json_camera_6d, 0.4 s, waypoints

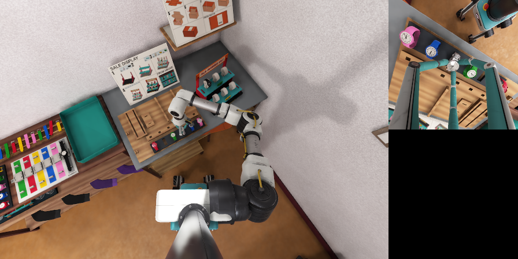R -81 -2 1154, 1 36 93, -86 48 -18, 29, tips 0 -21 199, 18 11 199, -18 11 198. Base. Camera 1155, 0 -36 -93
{"arm": {"position": [-0.081, -0.002, 1.154], "rotation": [0.511, 0.798, -0.318, -0.859, 0.480, -0.177], "gripper": 0.029, "thumb": [0.000, -0.021, 0.199], "index": [0.018, 0.011, 0.199], "middle": [-0.018, 0.011, 0.198]}, "base": [0.000, 0.000, 0.000]}

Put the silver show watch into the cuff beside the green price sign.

{"arm": {"position": [-0.053, -0.066, 1.113], "rotation": [0.521, 0.818, -0.244, -0.852, 0.485, -0.195], "gripper": 0.015, "thumb": [0.000, -0.011, 0.196], "index": [0.007, 0.003, 0.194], "middle": [-0.008, 0.003, 0.194]}, "base": [0.000, 0.000, 0.000]}
